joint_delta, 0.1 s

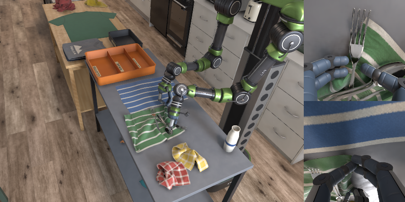R joints -9 -3 105 8 -60 -161, 508 -97 25, 0 34 -94, -100 8 3, 0, tips 0 -3 142, 12 3 144, -12 5 144. L joints -26 12 85 -38 -84 -109, 548 71 5, 0 0 -100, 70 71 0, 20, tips 0 19 130, 12 -18 131, -12 -18 130. Torso joints 677. Base. Camera 1150 924 1083, -35 -67 -65, -90 42 5

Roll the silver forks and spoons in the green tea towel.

Rt500517489i500486492m500485492 L500500500500500500491t500495500i500505500m500505500 B500500500
